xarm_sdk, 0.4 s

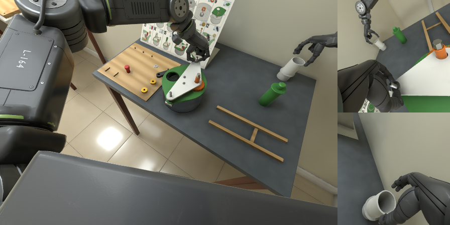R 687 -451 111, 0 0 -100, 98 20 0, 63, tips 13 2 104, 20 77 106, 5 77 105, -9 33 55, -18 33 50. L 582 -21 117, 0 0 -100, -19 98 0, 9, tips 15 -23 91, 15 -52 92, 6 -38 53, -8 -36 47, -18 -35 43. Base. Head 10 60. Camera 120 10 486, 49 9 -87, 17 -98 0
right.set_servo_cartesian([687.3, -450.9, 110.9, 179.8, 0.1, 101.7])
right.set_gripper_position(663)
right.move_thumb(12.7, 1.5, 104.4)
right.move_index(19.9, 76.9, 105.5)
right.move_middle(5.1, 77.1, 105.4)
right.move_ring(-8.7, 33.4, 55.4)
right.move_little(-17.7, 33.0, 50.0)
left.set_servo_cartesian([581.5, -20.8, 117.4, 180.0, 0.1, -169.1])
left.set_gripper_position(99)
left.move_thumb(14.9, -23.3, 91.2)
left.move_index(14.7, -52.5, 91.8)
left.move_middle(5.5, -38.1, 53.0)
left.move_ring(-8.1, -36.0, 47.0)
left.move_little(-18.4, -35.0, 42.7)
base.move(0.0, 0.0, 0.0)
head.move(10.1, 60.0)

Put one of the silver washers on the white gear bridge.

right.set_servo_cartesian([687.3, -450.9, 110.7, 179.8, 0.1, 101.7])
right.set_gripper_position(664)
right.move_thumb(12.6, 1.5, 104.4)
right.move_index(20.6, 77.1, 105.5)
right.move_ring(-8.8, 33.3, 55.4)
right.move_little(-17.4, 33.0, 50.2)
left.set_servo_cartesian([581.7, -21.0, 117.5, 180.0, 0.1, -169.1])
left.set_gripper_position(93)
left.move_thumb(14.9, -22.8, 91.7)
left.move_middle(5.5, -38.1, 52.9)
left.move_ring(-8.2, -36.3, 47.5)
left.move_little(-18.2, -35.0, 42.7)
base.move(0.1, 0.0, 0.0)
